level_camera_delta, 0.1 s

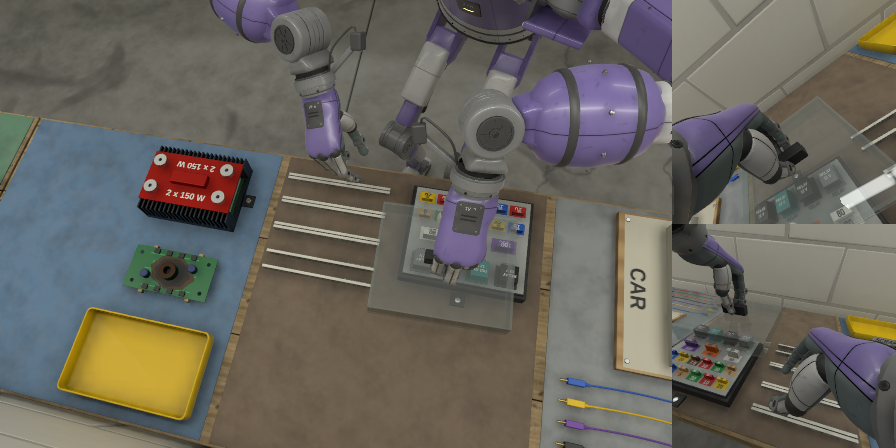R -29 719 402, 45 88 -13, -25 -1 -97, 23, tips 15 20 125, 15 73 125, 6 43 74, -10 40 66. L 97 695 224, 0 100 -1, 22 1 97, 11, tips 15 -35 124, 23 -61 125, 6 -60 126, -10 -42 56. Base. Camera 827, -9 92 38, 100 9 0

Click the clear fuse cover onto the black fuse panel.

R500500500500500500499t500500500i500499500m500500500r500500500 L531500538501500499489t502482494i499509497m500509496r500500500 B500500500
